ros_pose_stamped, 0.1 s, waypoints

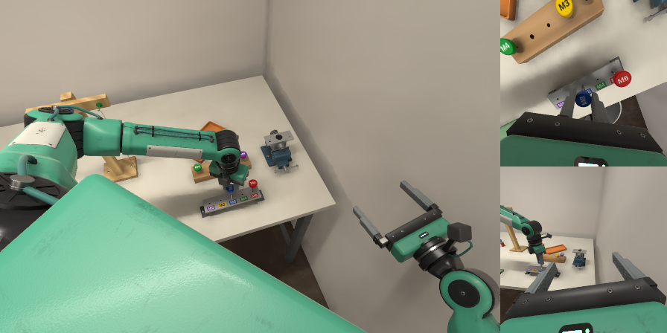R 505 -71 341, 60 78 -16, 79 -57 23, 110. L 481 323 101, 0 0 -100, 16 -99 0, 29. Camera 118 37 854, 51 29 -81, 50 -86 0
right_pose: {position: {x: 0.5050, y: -0.0705, z: 0.3405}, orientation: {x: -0.639, y: -0.411, z: -0.612, w: 0.217}}
right_gripper: {position: 0.1100}
left_pose: {position: {x: 0.4807, y: 0.3227, z: 0.1011}, orientation: {x: -0.997, y: -0.083, z: -0.001, w: 0.001}}
left_gripper: {position: 0.0289}

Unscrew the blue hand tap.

right_pose: {position: {x: 0.5046, y: -0.0701, z: 0.3405}, orientation: {x: -0.639, y: -0.411, z: -0.613, w: 0.217}}
left_pose: {position: {x: 0.4806, y: 0.3237, z: 0.1009}, orientation: {x: -0.863, y: -0.506, z: -0.003, w: -0.002}}
left_gripper: {position: 0.0231}
